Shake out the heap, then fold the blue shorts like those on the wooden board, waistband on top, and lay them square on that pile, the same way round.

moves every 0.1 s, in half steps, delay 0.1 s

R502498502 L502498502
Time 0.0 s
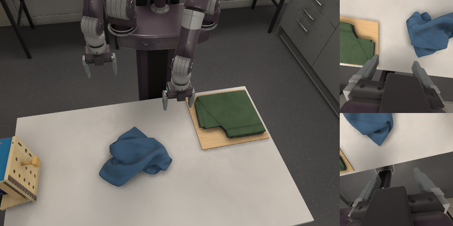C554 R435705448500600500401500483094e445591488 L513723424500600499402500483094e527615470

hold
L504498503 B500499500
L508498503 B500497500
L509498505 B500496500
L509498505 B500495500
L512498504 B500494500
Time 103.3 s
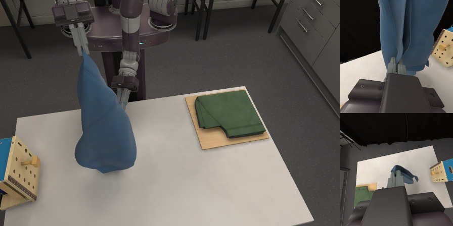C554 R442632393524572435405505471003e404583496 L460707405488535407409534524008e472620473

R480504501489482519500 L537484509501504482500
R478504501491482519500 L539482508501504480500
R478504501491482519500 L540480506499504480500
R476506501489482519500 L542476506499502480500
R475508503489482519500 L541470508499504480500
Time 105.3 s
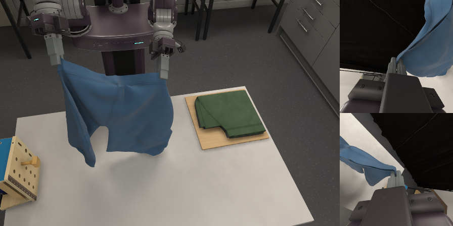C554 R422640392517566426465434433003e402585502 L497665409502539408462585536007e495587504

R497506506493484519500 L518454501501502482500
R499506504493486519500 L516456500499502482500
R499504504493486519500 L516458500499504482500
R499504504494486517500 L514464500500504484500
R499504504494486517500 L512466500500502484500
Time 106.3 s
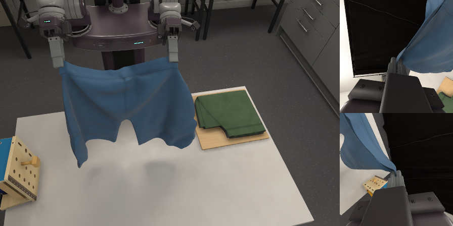C554 R423644394516562423506422438003e402584503 L505646408508538408493592538007e495584517

R501502504494490511500 L506480501497502490500
L504488501
R500498502500498502500 L502494500498500498500
hold
L500498502500500500500
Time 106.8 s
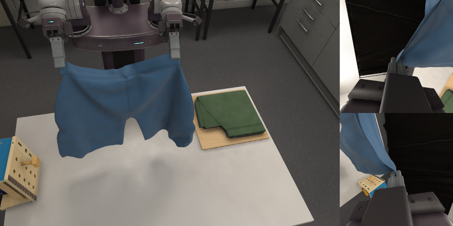C554 R423644394516562423512421440003e402585503 L505644408509537408496593537007e495583518

hold
hold
hold
hold
R500500500
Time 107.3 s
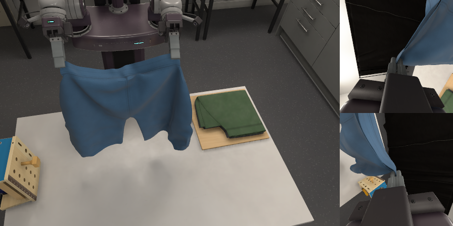C554 R423645394516562423512421440003e402585503 L505644408509537408496593537007e495583518

R498500500
hold
hold
hold
hold
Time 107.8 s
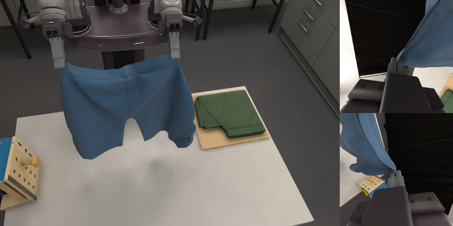C554 R422645393516562423512421440003e402585503 L505644408509537408496593537007e495583518

hold
hold
hold
hold
hold
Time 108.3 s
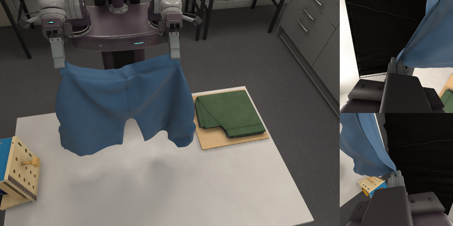C554 R422645393516562423512421440003e402585503 L505644408509537408496593537007e495583518

hold
hold
hold
hold
hold
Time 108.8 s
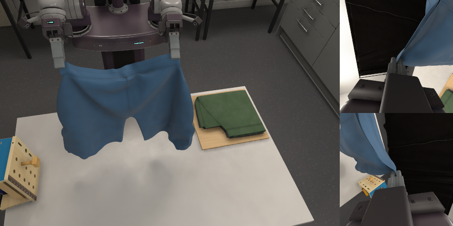C554 R422645393516562423512421440003e402585503 L505644408509537408496593537007e495583518

hold
hold
hold
hold
hold
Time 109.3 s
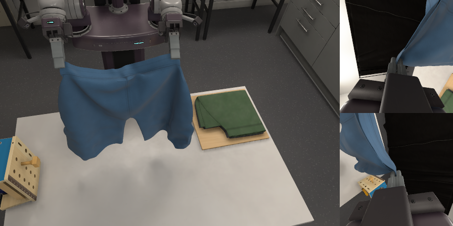C554 R422645393516562423512421440003e402585503 L505644408509537408496593537007e495583518

hold
hold
hold
hold
hold
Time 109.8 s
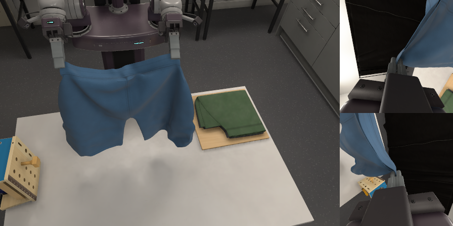C554 R422645393516562423512421440003e402585503 L505644408509537408496593537007e495583518

hold
hold
hold
hold
hold
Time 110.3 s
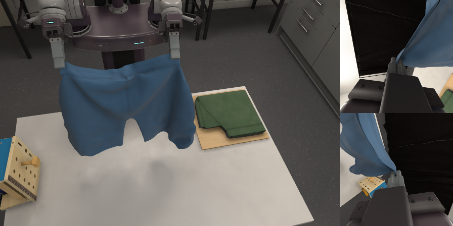C554 R422645393516562423512421440003e402585503 L505644408509537408496593537007e495583518

hold
hold
hold
hold
hold
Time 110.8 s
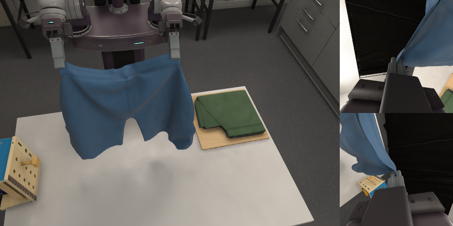C554 R422645393516562423512421440003e402585503 L505644408509537408496593537007e495583518

hold
hold
hold
hold
hold
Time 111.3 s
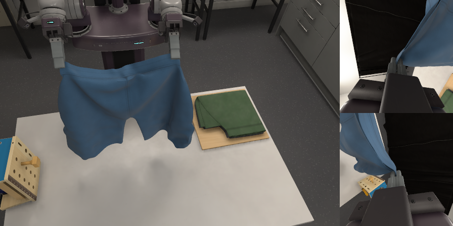C554 R422645393516562423512421440003e402585503 L505644408509537408496593537007e495583518

hold
hold
hold
hold
hold
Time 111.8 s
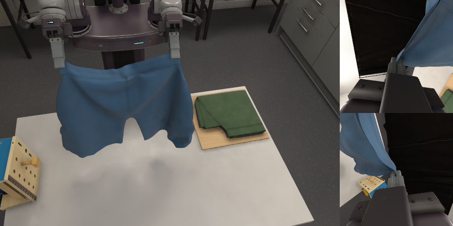C554 R422645393516562423512421440003e402585503 L505644408509537408496593537007e495583518

hold
hold
hold
hold
hold
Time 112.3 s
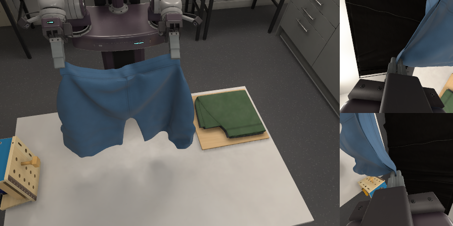C554 R422645393516562423512421440003e402585503 L505644408509537408496593537007e495583518

hold
hold
hold
hold
hold
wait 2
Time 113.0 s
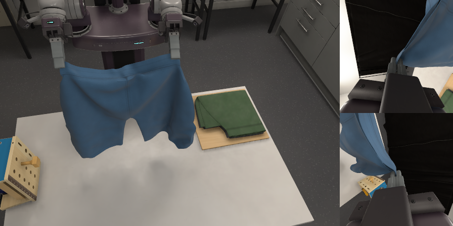C554 R422645393516562423512421440003e402585503 L505644408509537408496593537007e495583518

hold
hold
hold
hold
hold
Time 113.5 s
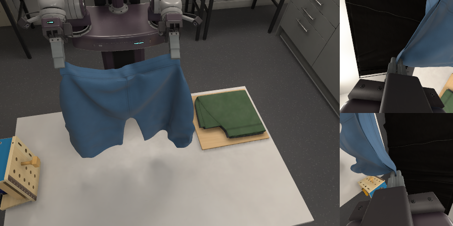C554 R422645393516562423512421440003e402585503 L505644408509537408496593537007e495583518

hold
hold
hold
hold
hold
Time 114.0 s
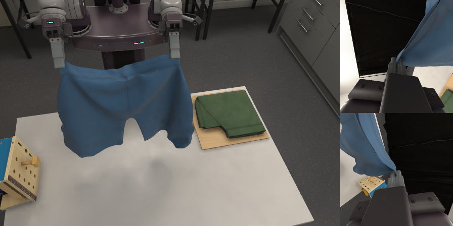C554 R422645393516562423512421440003e402585503 L505644408509537408496593537007e495583518

hold
hold
hold
hold
hold
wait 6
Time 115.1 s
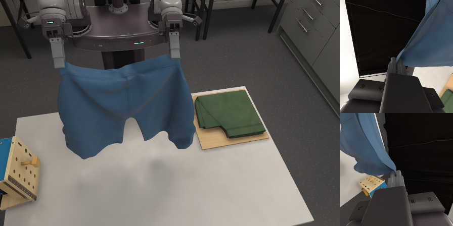C554 R422645393516562423512421440003e402585503 L505644408509537408496593537007e495583518

hold
hold
hold
hold
hold
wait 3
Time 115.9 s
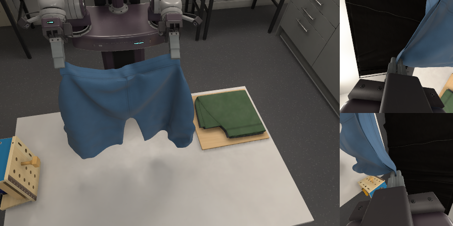C554 R422645393516562423512421440003e402585503 L505644408509537408496593537007e495583518

hold
hold
hold
hold
hold
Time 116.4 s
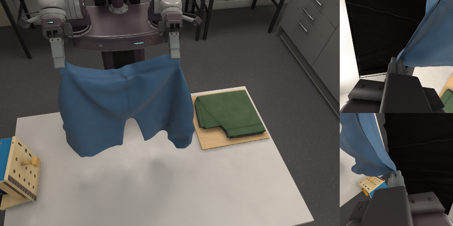C554 R422645393516562423512421440003e402585503 L505644408509537408496593537007e495583518

hold
hold
R498498488496502499500 L508498489500496500500
R498496471492504499500e504492472 L514498474500492500500e504500486
R498496459486504498500e507492465 L517500462e503500462
R499498451480504497500e506500460 L518500458e506498456
